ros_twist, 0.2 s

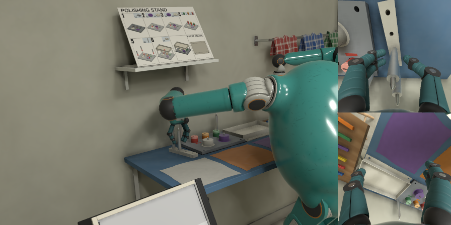R 464 -180 181, 0 0 -100, -73 68 1, 126, tips 0 -75 146, 12 74 147, -12 74 147. L 516 382 70, 5 0 -100, -20 98 -1, 38, tips 0 28 146, 12 -27 147, -12 -27 146. Base. Camera -974 928 558, 93 -31 -21, -33 -94 -7

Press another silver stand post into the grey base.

right_twist: {linear: {x: 0.000, y: 0.000, z: 0.000}, angular: {x: 0.00, y: 0.00, z: 0.00}}
right_gripper: {position: 0.126}
right_thumb: {thumb_x: 0.000, thumb_y: 0.000, thumb_z: 0.000}
right_index: {index_x: 0.000, index_y: 0.000, index_z: 0.000}
right_middle: {middle_x: 0.000, middle_y: 0.000, middle_z: 0.000}
left_twist: {linear: {x: 0.000, y: 0.000, z: 0.000}, angular: {x: 0.00, y: 0.00, z: 0.00}}
left_gripper: {position: 0.036}
left_thumb: {thumb_x: 0.000, thumb_y: -0.014, thumb_z: 0.000}
left_index: {index_x: 0.000, index_y: 0.008, index_z: 0.000}
left_middle: {middle_x: 0.000, middle_y: 0.016, middle_z: 0.000}
cmd_vel: {linear: {x: 0.000, y: 0.000}, angular: {z: 0.00}}
